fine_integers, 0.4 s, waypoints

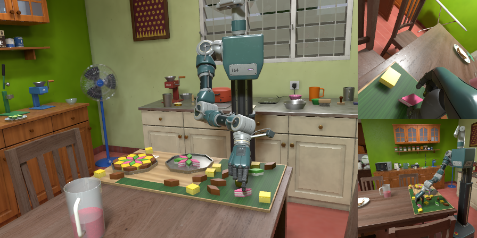R 618 48 809, 0 0 -100, 100 -7 0, 27, tips 15 18 125, 15 77 125, 6 43 74, -10 40 66, -21 39 59. Base. Camera 1658 109 1302, -94 -27 -22, -26 96 -6
61787,4759,80855,22901,21449,10,2743,1464,1755,12470,1517,7677,12512,601,4319,7390,-977,4020,6579,-2093,3942,5916,0,0,0

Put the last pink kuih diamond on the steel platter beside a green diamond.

61919,4504,79427,22851,21553,-28,1960,1464,2355,12370,1517,7277,12512,598,4330,7356,-980,4020,6530,-2149,3946,5857,-4,13,1
